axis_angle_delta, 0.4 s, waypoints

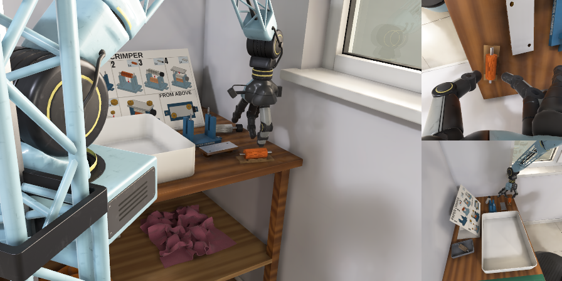R 792 -138 79, 0 0 -100, 81 59 -1, 42, tips 0 -34 175, 30 124 157, 0 31 178, -30 124 157. Camera -387 -409 522, 88 31 -36, 35 -94 4

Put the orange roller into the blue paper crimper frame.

position: -0.3 0.0 -3.5; rotation: 0.61 -0.13 0.78 0.6; gripper: 2.5; thumb: 0.0 0.5 -0.1; index: 0.0 -0.2 0.1; middle: 0.0 -0.9 -0.2; ring: 0.0 -0.1 0.1
